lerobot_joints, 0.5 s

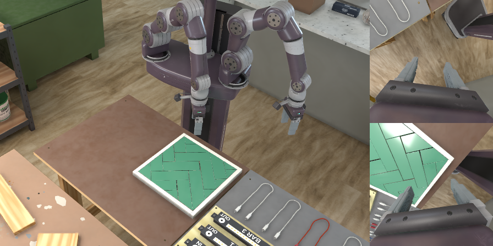R joints -59 42 0 122 0 16 -62, 239 110 166, 0 0 -100, -86 -51 0, 94. L joints 81 -1 48 109 1 24 48, 107 469 212, 0 0 -100, -78 -62 0, 66. Torso joints 822. Base. Camera 1523 605 1382, -69 -29 -66, -44 90 6
{"right_j1.pos": -59.0, "right_j2.pos": 41.7, "right_j3.pos": -0.1, "right_j4.pos": 122.0, "right_j5.pos": 0.2, "right_j6.pos": 16.2, "right_j7.pos": -61.7, "right_grip.pos": 100, "left_j1.pos": 80.6, "left_j2.pos": -0.9, "left_j3.pos": 47.6, "left_j4.pos": 108.7, "left_j5.pos": 0.5, "left_j6.pos": 24.3, "left_j7.pos": 47.6, "left_grip.pos": 70, "t1.pos": 822.4, "forward.pos": 0.0, "left.pos": 0.0, "turn_left.pos": 0.0}

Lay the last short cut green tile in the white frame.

{"done": true}
